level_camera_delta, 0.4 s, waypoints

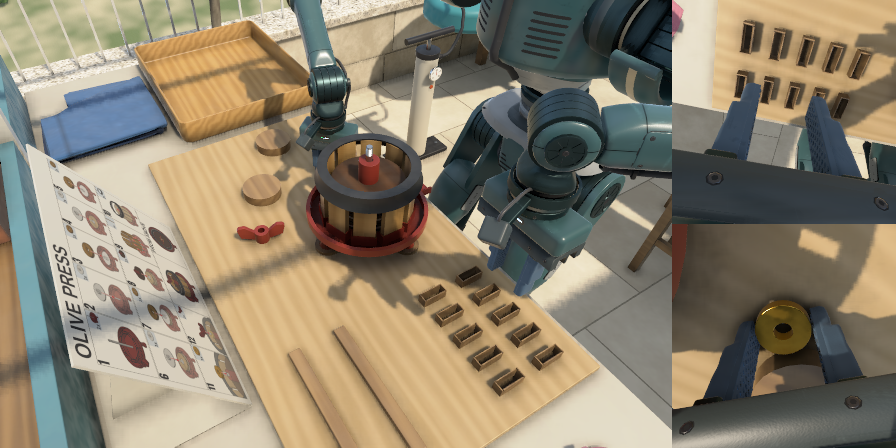R -21 669 810, 0 100 -1, -95 1 30, 40. L 209 470 374, 1 100 0, -50 1 86, 36. Base. Camera 694, -1 71 70, 100 1 0

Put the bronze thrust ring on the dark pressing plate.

R500495500500500500460 B500500500
